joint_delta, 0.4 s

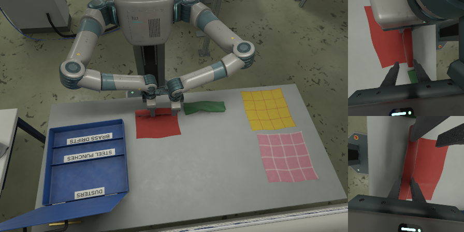R joints 96 16 -111 114 82 -71 9, 505 -8 924, 8 0 -100, 100 1 8, 30. L joints 98 30 -106 110 98 -77 -12, 529 113 978, -9 0 -100, -100 0 9, 49. Torso joints 757. Base. Camera 1105 12 2045, -45 8 -89, 11 99 4

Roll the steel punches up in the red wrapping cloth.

R462498543348718448298491 L518511478629322525657503 B500500500
